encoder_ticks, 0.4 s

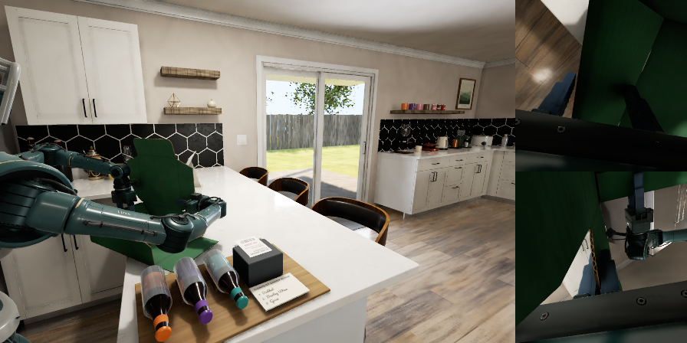R joints 59 35 -63 58 -23 71 -98, 569 -110 140, 0 100 0, -100 0 -2, 3. L joints 99 32 -109 97 97 -74 63, 469 124 60, 0 -3 -100, 0 -100 2, 66. Torso joints 452. Base. Camera -129 -878 466, 86 47 -20, 48 -88 -1
2724,2451,1332,2713,1786,2860,935,3,3176,2417,806,3156,3150,1209,2763,66,452,0,0,2048

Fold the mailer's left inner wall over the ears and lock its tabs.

2724,2451,1330,2715,1784,2857,935,0,3151,2421,789,3150,3122,1220,2759,45,451,0,0,2048
